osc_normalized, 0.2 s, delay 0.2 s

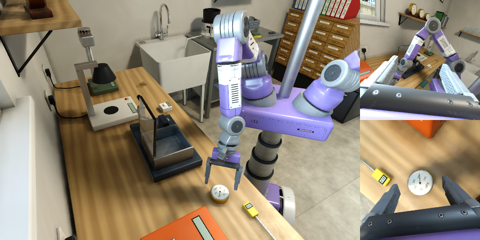R 471 -211 71, 40 2 -91, 5 -100 0, 94. L 383 108 484, -16 -99 -7, -98 15 9, 94. Camera 990 -216 739, -76 -23 -61, -29 96 1

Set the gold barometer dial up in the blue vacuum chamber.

[0.009, 0.002, -0.100, -0.001, 0.004, 0.000, -1.00, 0.000, 0.000, 0.000, 0.000, 0.000, 0.000, -1.00]
